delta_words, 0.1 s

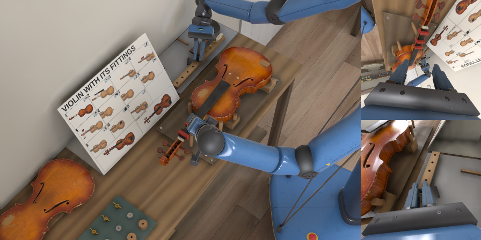R 42 1491 1334, -13 64 -76, -99 0 17, 13. L 39 1314 897, -10 67 73, -83 -47 32, 62. Base. Camera 2378, -2 82 57, 100 2 0

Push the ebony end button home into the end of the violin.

R up 20 tipaway 0 close 13 L up 20 B500500500
